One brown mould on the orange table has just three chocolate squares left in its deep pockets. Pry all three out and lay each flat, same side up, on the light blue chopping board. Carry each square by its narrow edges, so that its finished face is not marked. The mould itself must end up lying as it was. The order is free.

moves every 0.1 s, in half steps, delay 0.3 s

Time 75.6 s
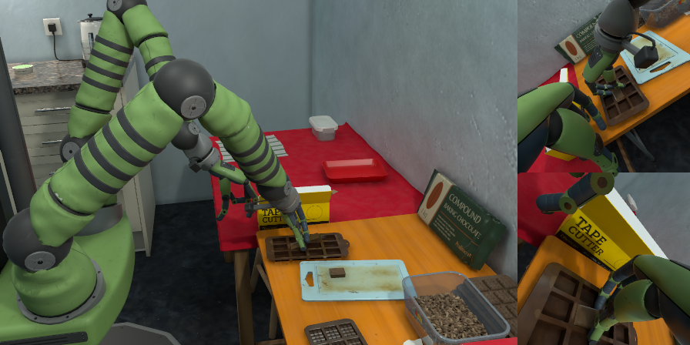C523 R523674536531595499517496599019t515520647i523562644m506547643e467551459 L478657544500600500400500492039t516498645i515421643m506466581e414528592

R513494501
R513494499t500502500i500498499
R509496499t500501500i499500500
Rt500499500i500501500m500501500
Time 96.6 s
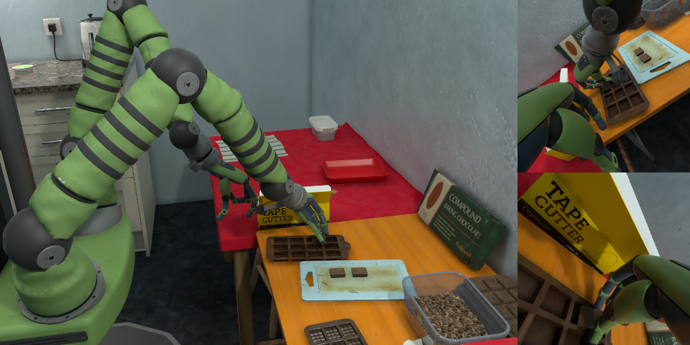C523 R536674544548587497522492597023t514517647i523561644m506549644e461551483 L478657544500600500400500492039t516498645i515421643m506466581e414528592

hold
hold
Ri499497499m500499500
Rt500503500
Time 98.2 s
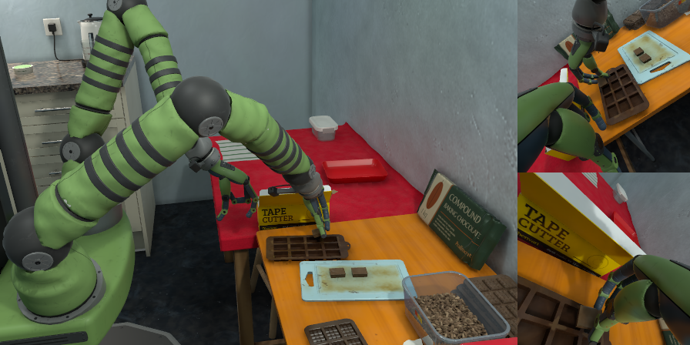C523 R537669543528596497523496597019t515520647i523560643m506547643e473559458 L478657544500600500400500492039t516498645i515421643m506466581e414528592

R577498407501502518500t500503500e545582391
R577498407501500518500i499495499e537586403 L503502497
R576498409501500518500e530582424 L529510493500502500500e528510486
R576500409501500518500e526578444 L560522487500504500500
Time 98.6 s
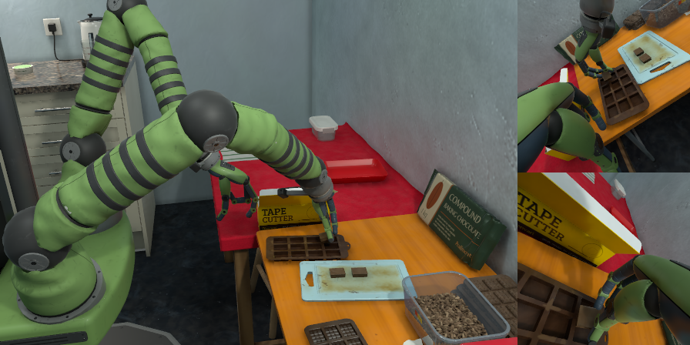C523 R543669536523597497524498597019t515520647i524560644m506547643e476563452 L478657544500600500400500492039t516498645i515421643m506466581e414528592

R577498407501500518500 L581528483500506500500
R575502410501502518500 L586532482500506500500
R568514418 L586530482500506500500
R555526432 L585530480500506500500
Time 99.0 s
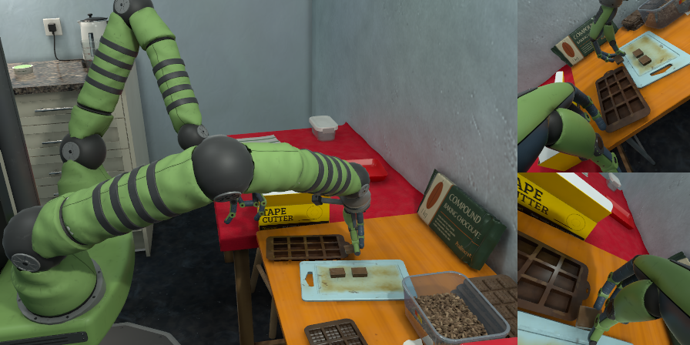C523 R557669519511599497524500597019t514520647i523560644m506547643e482578436 L486659542500600500400500493039t516498645i515421643m506466581e419530590

R533528458500500500500 L585528480501506498500
R513520484 L584530482499506497500
R501512498 L584530482499506497500
R498506499 L579528484498506499500
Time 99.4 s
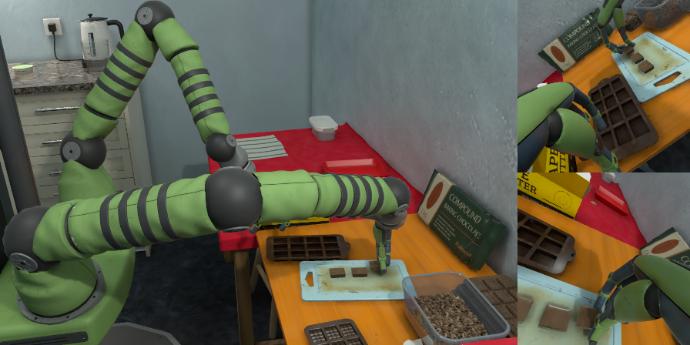C523 R569673504504600498525501597019t514520647i523560644m506547643e486590432 L502666539499600500400499497039t516498645i515421643m506466581e432537587

L553518488
L524506495
hold
L500496500501500498500
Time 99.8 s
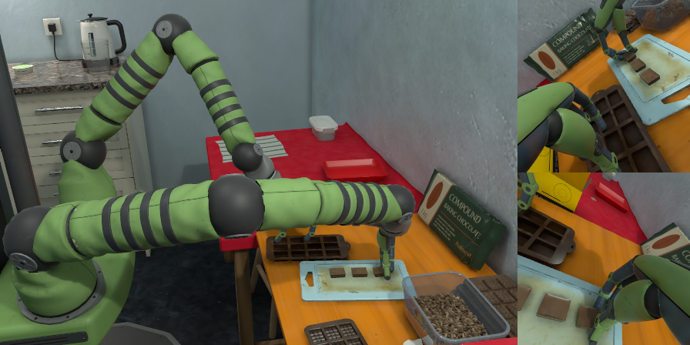C523 R570675503504600498525501597019t514520647i523560644m506547643e487593432 L518671536499600500400499501039t516498645i515421643m506466581e443545583

hold
hold
Rt501505501i499494498m500499500 L497512501
Rt501509500i499492497m500498499 L498524499
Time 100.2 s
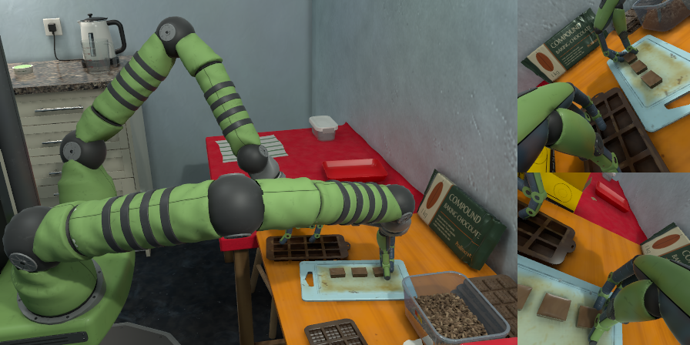C523 R570675503504600498525501597019t514520647i523560644m506547643e487593432 L519672535500600500400500501039t516498645i515421643m506466581e445547582

Rt501510501 L498528499
Rt501511500i498491497m500497499 L498518499
L497508501
hold
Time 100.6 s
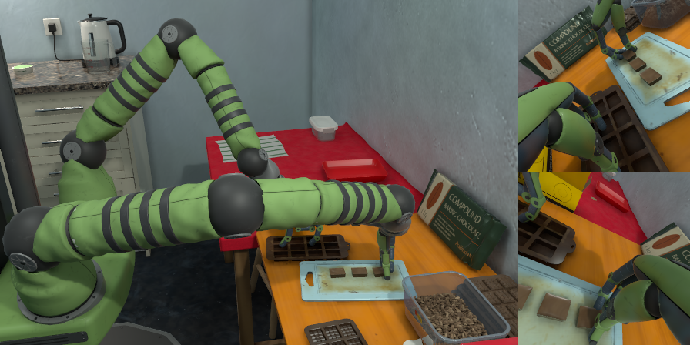C523 R570675503504600498525501597017t514521647i524559644m506546642e487593432 L519675535500600500400500501039t516498645i515421643m506466581e446548582

hold
Rt501508501i499493498m500499500 Lt499499500i500502500
Rt500503500i500497499m500499500 Lt499496501i500504500
Rt500499500i500501500m500501500 Li500504500
Rt500499500m500502500 Li500504501
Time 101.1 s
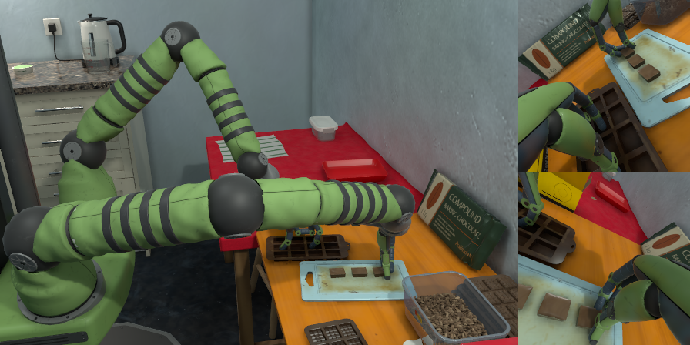C523 R570675503504600498525501597016t514521646i523560644m506545642e487593432 L519677535500600500400500501039t516498645i515422643m506466581e448549582

Rt500498500i500502500m500502500 Li500504500
Rt500497500i500502500m500503500 Lt500498500i499500500
Rt500494500i500506500m500508500 Lt500497500i500499500
Rt501490500i500509500m500517501 Lt500497500
Rt501490499m500517501 Lt499496500
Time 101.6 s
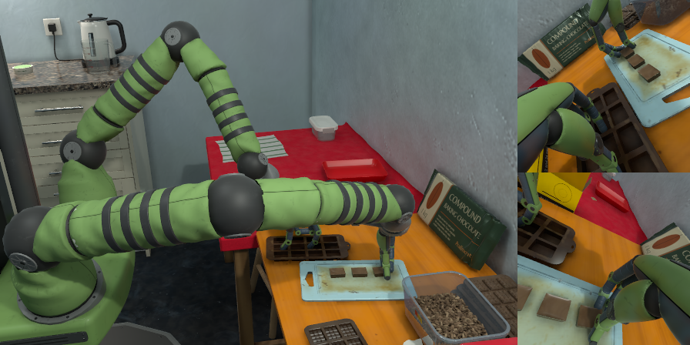C523 R570675503504600498525501597020t514520647i523562644m506546643e487593432 L519676535500600500400500501035t515496646i515426644m506466581e448549582

Rt501492499i500505500 Lt499500500i500501500
Rt501499500i500499500 Lt500496501i500506499m501501499
Rt500502501m500501500 Lt500494501i500507498m501501496
Rt500508501i499496499m500498499 Lt500493501i501508498m500500496
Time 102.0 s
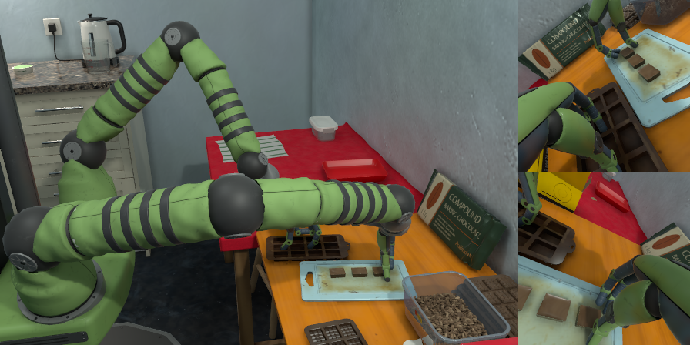C523 R570675503504600498525501597040t515512647i523570644m506562643e487593432 L519677535500600500400500501034t515494646i515425644m506466581e448549582

Rt500512501i499494498m500496499 Lt499492501m500500496
R499498502 Lt499491501i500509498m500500496
R498490504t501509501i500496500 Lt499490501i500510498m500500496
R498482504t500498499i501502502m500503501 Lt500489502i501511498m500500496
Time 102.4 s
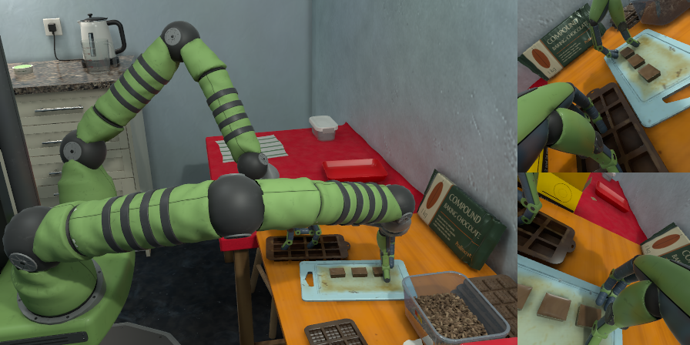C523 R570675503504600498525501597042t515511647i523569643m506566643e487593432 L519677535500600500400500501032t516494646i515428643m507466579e448549582

R497482501t500495499m500504501
Rt500495499 Li501511498m501500496
hold
Lm500500496
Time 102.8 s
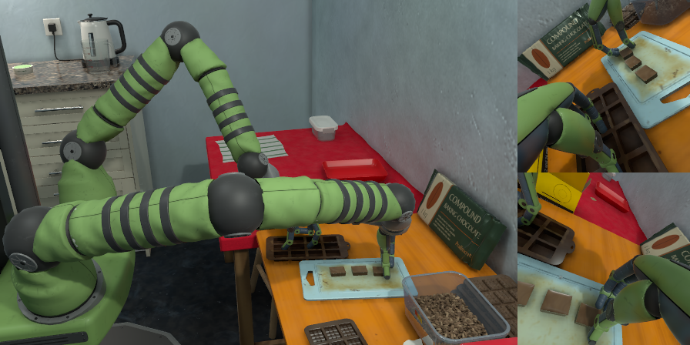C523 R570674503504600498525501597029t515520647i523564643m506563643e486592432 L519677535500600500400500501031t515493646i515428644m506465575e448549582

hold
R497492501 Lm500500496
R497464497 L497496507
R491432490 L496494515m500499497
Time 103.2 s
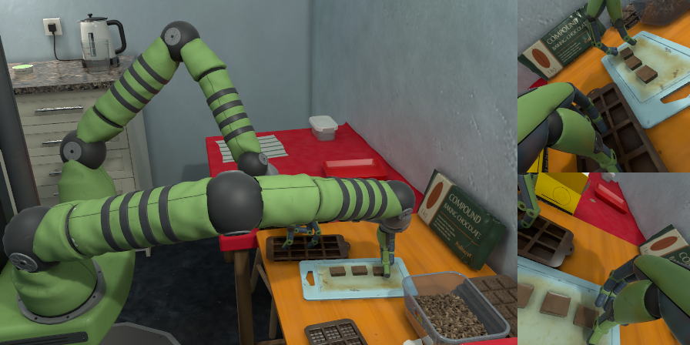C523 R570673503504600498525501597036t515516646i523566644m506566643e486592432 L519676535500600500400500501031t515493646i515428644m507465571e448549582

R472418469 L493494532500496500500e491492511
R449426446 L489496545500490500500e488492517
R437434429 L487496555500486500500e486492522
R435436429 L487498555501486498500e489494526
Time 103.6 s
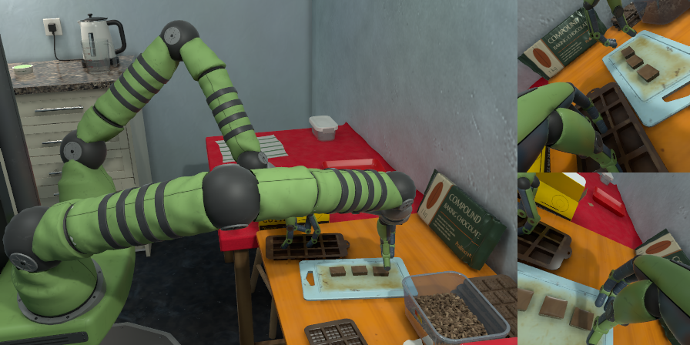C523 R570665502505600498525501597036t515516646i523566644m506566643e485588431 L519676537500600500400500501031t515492646i515428644m506464568e447549583

R435436429 L491500542e494498519
R440440433 L494504524e500502511
R457460453 L498504510
R480480481
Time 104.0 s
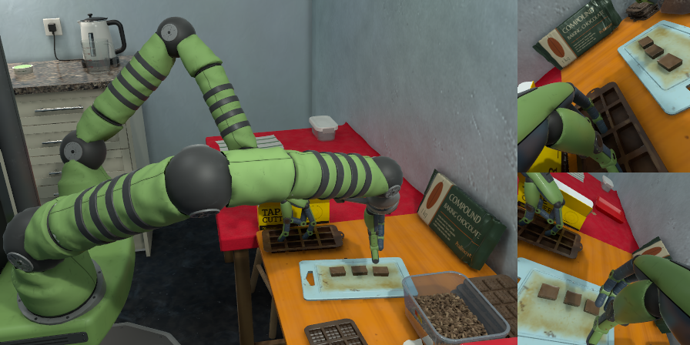C523 R559653489505600498525501597036t515516646i523566644m506566643e475575419 L517676547500600500400500493032t515492646i515428644m506464567e445547587

hold
hold
hold
Lt500492501i500508498
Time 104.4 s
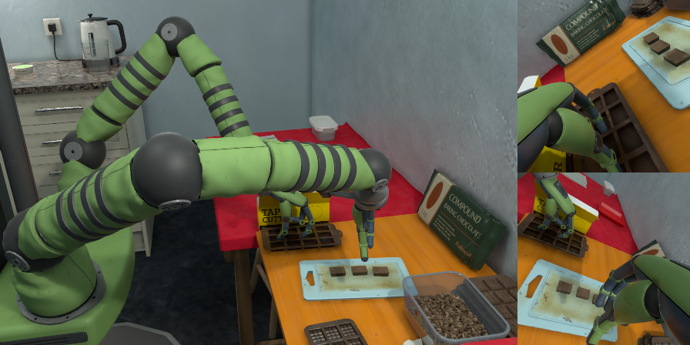C523 R552647482505600498525501597036t515516646i523566644m506566643e467568411 L516676548500600500400500493032t515493646i515428644m506464567e444547588

Lt500497500i500503499
Lt500501500i500499500
Lt500501500i500499500
Lt500502500i500498500
Lt500502500i500498500
Lt500503500i500497500
hold
L497496501
L498478499t499502499
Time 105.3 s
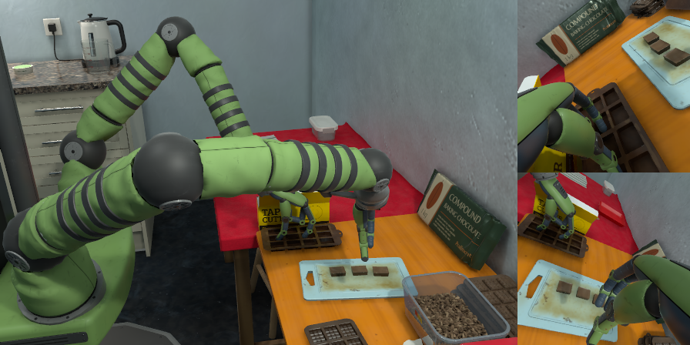C523 R552647482504600498525501597036t515516646i523566644m506566643e467568411 L517677549500600501400500493037t516496646i515424644m506464567e444547588

L495454496
L486430483t500500499i500499500m500501504
L471420472t500498500m500501507
L445424466t500499500i500499500m500501508
L425436466m500499505
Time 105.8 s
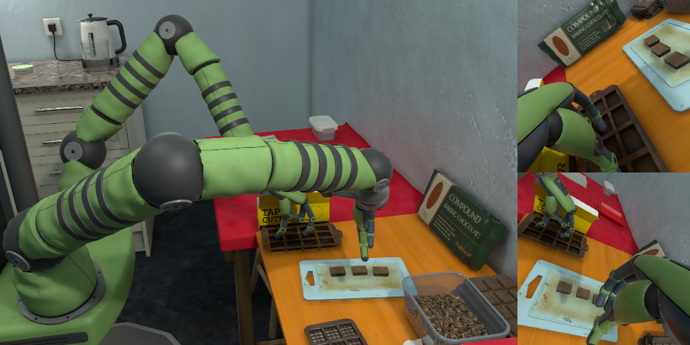C523 R552647482504600498525501597036t515516646i523566644m506566643e467568411 L516673548500600500400500493040t515498645i515423644m506464567e442545588

L412444467m500502505
L415450470m500502505
L441464479m500502505
L471484492m500500503
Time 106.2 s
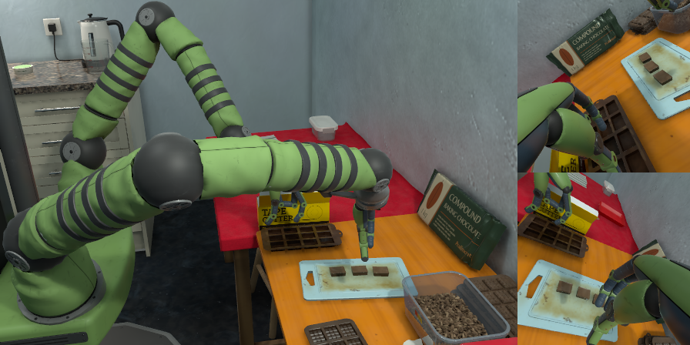C523 R552647482504600498525501597036t515516646i523566644m506566643e467568411 L508660542501600500400501493038t515496645i515422644m506465575e431536587

L494496499499500502500m500500502
hold
hold
hold
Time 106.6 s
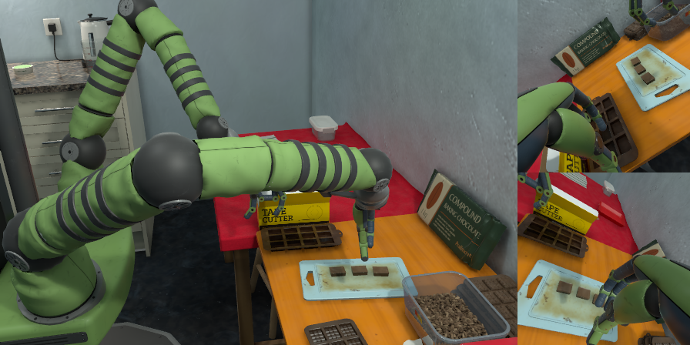C523 R552647482504600498525501597036t515516646i523566644m506566643e467568411 L496653538501600501400501493038t516497645i515422644m506466579e422531587

hold
hold
L497500501
hold
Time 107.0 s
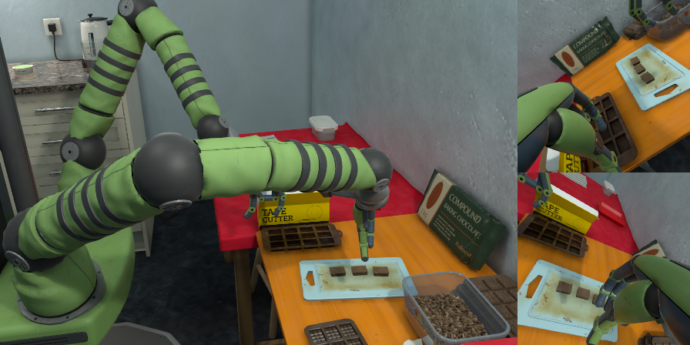C523 R552647482504600498525501597036t515516646i523566644m506566643e467568411 L496653538500600500400500493038t516497645i515422644m506466580e422531587

hold
hold
hold
hold
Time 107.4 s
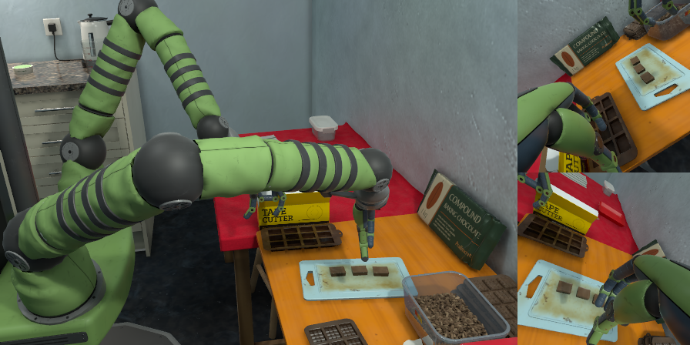C523 R552647482504600498525501597036t515516646i523566644m506566643e467568411 L496653538500600500400500493038t516497645i515422644m506466580e422531587

hold
hold
hold
hold
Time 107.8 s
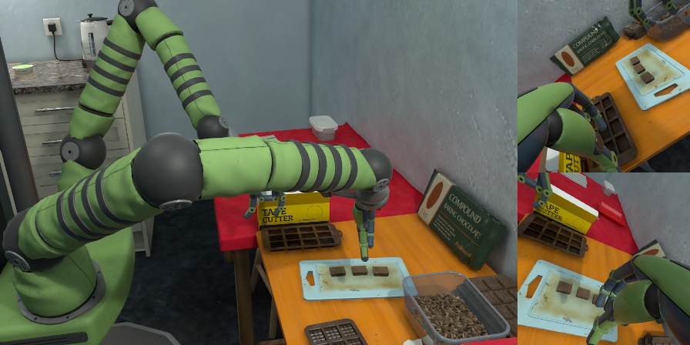C523 R552647482504600498525501597036t515516646i523566644m506566643e467568411 L496653538500600500400500493038t516497645i515422644m506466580e422531587

done
